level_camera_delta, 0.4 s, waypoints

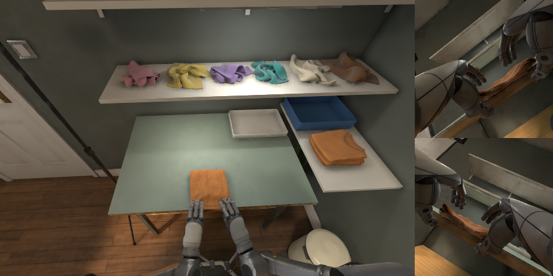R 69 807 270, -34 50 80, -13 -87 48, 63, tips 12 12 134, 25 91 135, 7 91 135, -11 92 131. L -38 807 267, 2 49 87, -8 87 -49, 64, tips 12 -11 134, 25 -91 136, 6 -91 135, -12 -92 131. Base. Camera 1624, 0 76 65, 100 0 0

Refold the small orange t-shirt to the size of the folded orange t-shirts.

R499501513500500500501t500498500i500501500m500500500r500500500 L501501512500500500501t500500500i500499500m500499500r500500500 B500500500
